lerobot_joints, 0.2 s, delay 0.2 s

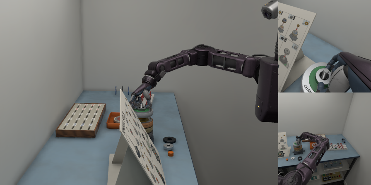R joints 98 37 -105 86 107 -36 27, 576 -25 1049, -20 42 -88, 90 43 0, 19, tips 14 17 91, 14 60 92, 5 38 53, -9 35 47, -18 35 43. Torso joints 700. Base. Camera 385 1322 1492, 14 -95 -26, -99 -15 2
{"j1.pos": 97.9, "j2.pos": 36.5, "j3.pos": -104.6, "j4.pos": 86.3, "j5.pos": 107.2, "j6.pos": -36.4, "j7.pos": 26.8, "grip.pos": 24, "thumb_x.pos": 14.1, "thumb_y.pos": 17.1, "thumb_z.pos": 91.1, "index_x.pos": 13.8, "index_y.pos": 59.9, "index_z.pos": 91.9, "middle_x.pos": 5.2, "middle_y.pos": 37.9, "middle_z.pos": 52.8, "ring_x.pos": -8.9, "ring_y.pos": 35.1, "ring_z.pos": 47.3, "little_x.pos": -18.3, "little_y.pos": 34.8, "little_z.pos": 43.2, "t1.pos": 700.1, "forward.pos": 0.0, "left.pos": 0.0, "turn_left.pos": 0.0}

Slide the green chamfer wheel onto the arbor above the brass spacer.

{"j1.pos": 97.3, "j2.pos": 36.1, "j3.pos": -107.4, "j4.pos": 86.3, "j5.pos": 107.5, "j6.pos": -33.2, "j7.pos": 26.1, "grip.pos": 5, "thumb_x.pos": 14.2, "thumb_y.pos": 18.1, "thumb_z.pos": 90.6, "index_x.pos": 14.3, "index_y.pos": 58.4, "index_z.pos": 91.5, "middle_x.pos": 5.2, "middle_y.pos": 37.4, "middle_z.pos": 53.1, "ring_x.pos": -9.0, "ring_y.pos": 35.2, "ring_z.pos": 47.0, "little_x.pos": -18.0, "little_y.pos": 34.8, "little_z.pos": 43.3, "t1.pos": 699.3, "forward.pos": 0.0, "left.pos": 0.1, "turn_left.pos": 0.0}
